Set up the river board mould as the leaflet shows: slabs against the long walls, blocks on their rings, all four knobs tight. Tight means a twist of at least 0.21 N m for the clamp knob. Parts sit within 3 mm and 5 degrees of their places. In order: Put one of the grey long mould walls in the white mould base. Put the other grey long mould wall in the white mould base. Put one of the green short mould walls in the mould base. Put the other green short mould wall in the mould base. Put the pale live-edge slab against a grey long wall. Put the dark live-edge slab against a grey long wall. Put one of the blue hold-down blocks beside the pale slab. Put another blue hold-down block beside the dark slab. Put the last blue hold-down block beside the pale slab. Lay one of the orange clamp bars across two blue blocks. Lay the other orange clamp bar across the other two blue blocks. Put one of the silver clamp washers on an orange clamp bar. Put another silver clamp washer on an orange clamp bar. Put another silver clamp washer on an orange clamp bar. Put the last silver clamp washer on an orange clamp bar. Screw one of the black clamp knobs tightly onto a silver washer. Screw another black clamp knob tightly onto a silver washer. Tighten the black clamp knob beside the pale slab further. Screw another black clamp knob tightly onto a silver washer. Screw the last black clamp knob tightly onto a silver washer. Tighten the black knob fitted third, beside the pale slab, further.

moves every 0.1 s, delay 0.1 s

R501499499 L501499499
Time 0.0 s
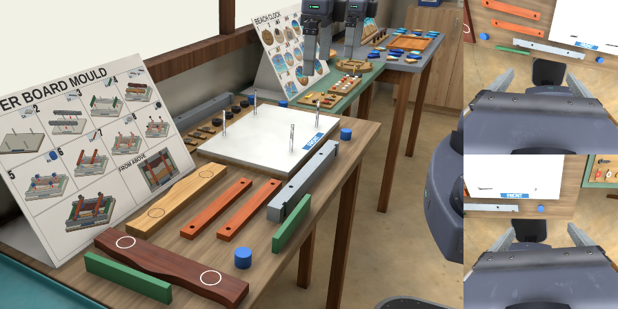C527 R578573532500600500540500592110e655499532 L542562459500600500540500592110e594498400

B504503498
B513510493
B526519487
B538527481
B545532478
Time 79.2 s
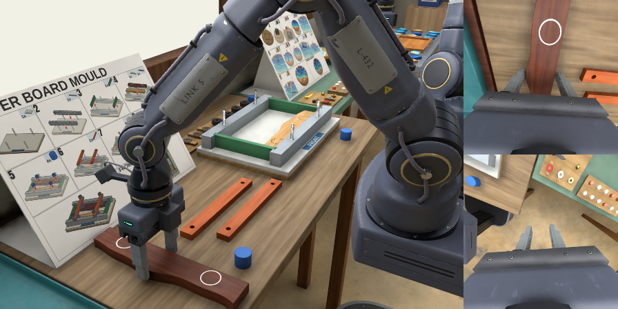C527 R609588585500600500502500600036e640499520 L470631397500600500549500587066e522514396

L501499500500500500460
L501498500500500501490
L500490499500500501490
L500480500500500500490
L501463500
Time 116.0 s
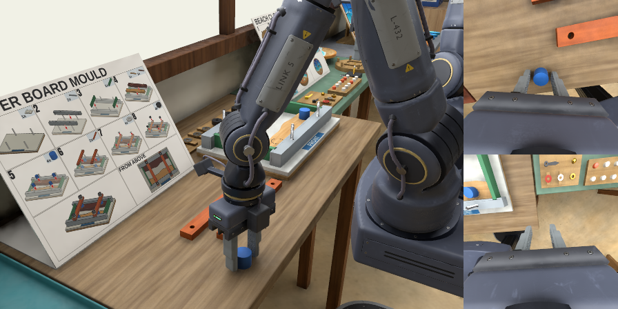C527 R595588576500600500549500587036e640499520 L506632400500600500571500571043e539502405

L501499500500500500460
L501500500500500500460
L501500500500500500460
hold
hold
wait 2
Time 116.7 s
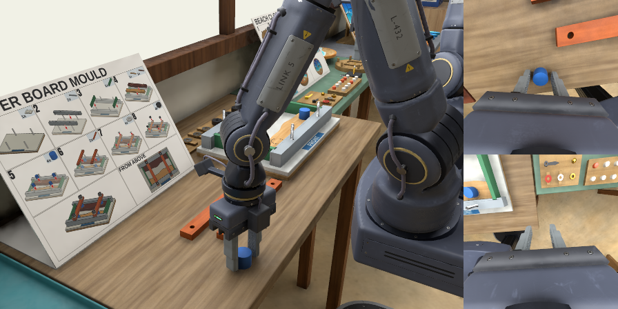C527 R595588576500600500549500587036e640499520 L507632400501600500571500571043e539502405

L500499499500500501464
hold
L501500499500500500500
L501498499
L501491499
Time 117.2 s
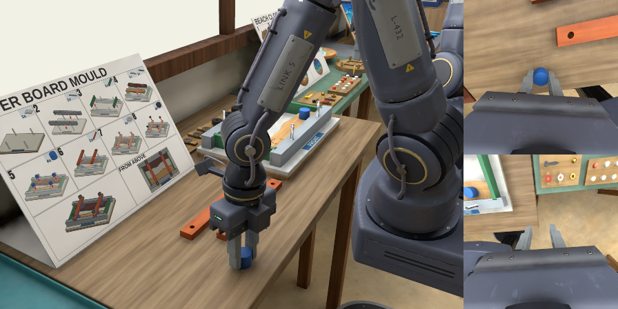C527 R595588576500600500549500587036e640499520 L507632400500600500571500571028e539502405

L500481501
L501465506
L504455513e547487466
L508457527e543493459
L511468539e525499470
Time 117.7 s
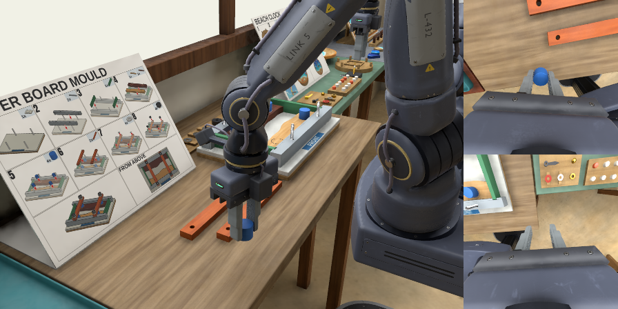C527 R595588576500600500549500587036e640499520 L507616404500600500571500571028e553497397

L512482550
L514491556
L515498558
L515499558
L515500558
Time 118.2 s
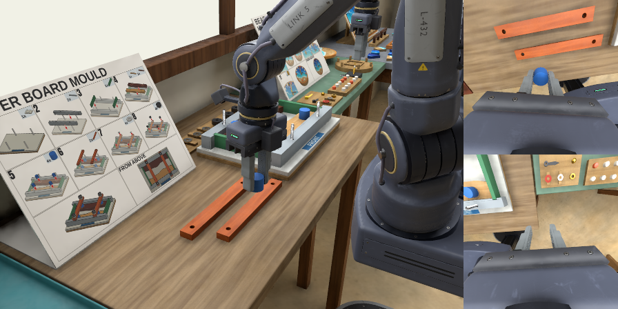C527 R595588576500600500549500587036e640499520 L513610430500600499571501571028e559496398

L515500557
L515500557e505502544
L515500558
L515500559
L514500557
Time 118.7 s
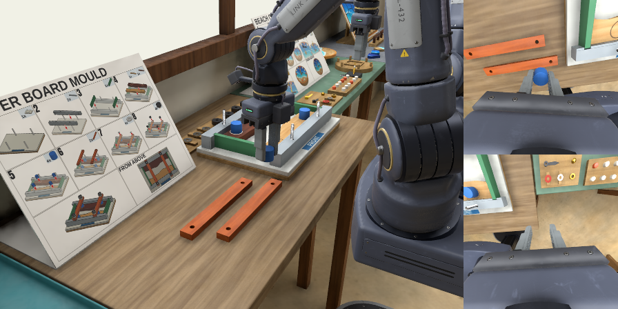C527 R595588576500600500549500587036e640499520 L520610460500600499571501571028e561496420

L514500558
L514500557501499500500
L514500557
L514500554e509515536
L512503544e507515531
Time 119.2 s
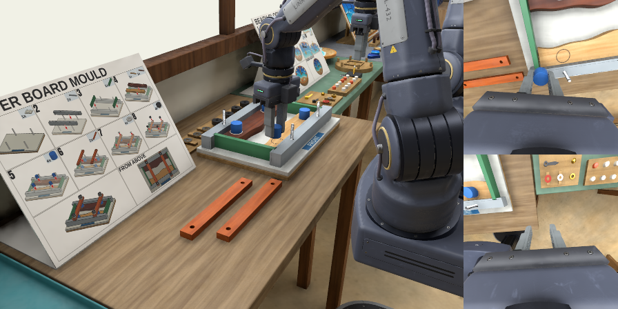C527 R595588576500600500549500587036e640499520 L527610490500600499570501571028e564501440

L508507531e504513524
L504508515
L501507505
L500504499
L500503498
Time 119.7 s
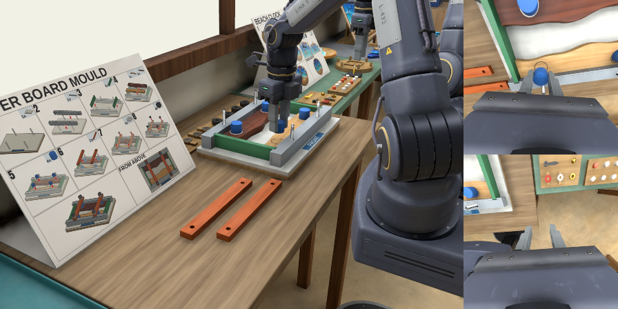C527 R595588576500600500549500587036e640499520 L530613501500600500570500571028e566507451

hold
hold
L500499499
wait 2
L500506500
L500513501
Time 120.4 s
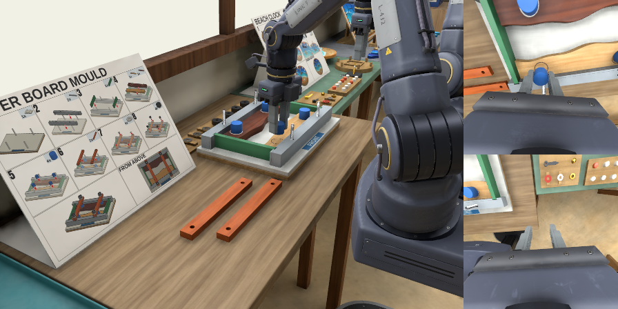C527 R595588576500600500549500587036e640499520 L530614501500600500570500571028e565507451

L500515500
L500511499
L500505499
L500502499
hold
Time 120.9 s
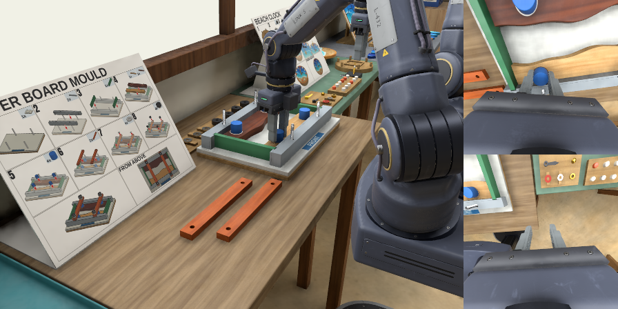C527 R595588576500600500549500587036e640499520 L529620502500600500570500571028e564509454

hold
L500499498500500500514
L500499498500500500508
hold
hold
hold
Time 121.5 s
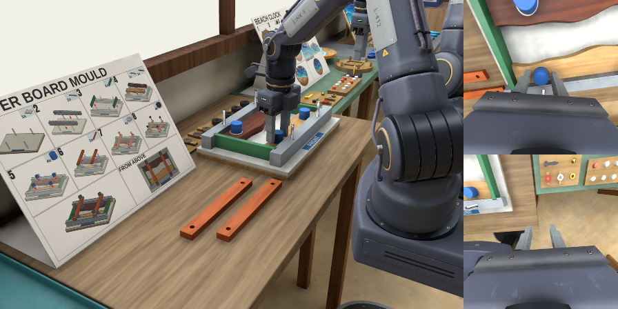C527 R595588576500600500549500587036e640499520 L529620502500600500570500571037e564509454

hold
L501498499
L501492499
L500483499
L499470498500501500500
L497460494500504500503
